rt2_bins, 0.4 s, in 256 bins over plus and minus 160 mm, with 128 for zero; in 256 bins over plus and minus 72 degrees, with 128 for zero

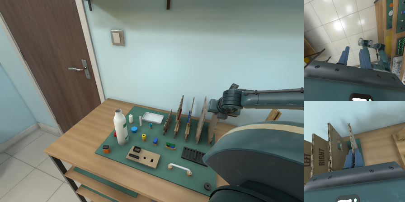R 286 -616 185, 34 -57 -75, -86 -51 0, 5. L 308 350 333, 0 0 -100, 0 -100 0, 31. Base. Head -39 33. Camera 99 -56 575, 65 -53 -54, -63 -78 0

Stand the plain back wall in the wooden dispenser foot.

0 126 129 176 128 128 126 243 128 128 128 128 128 128 184 128 128 128 128 128
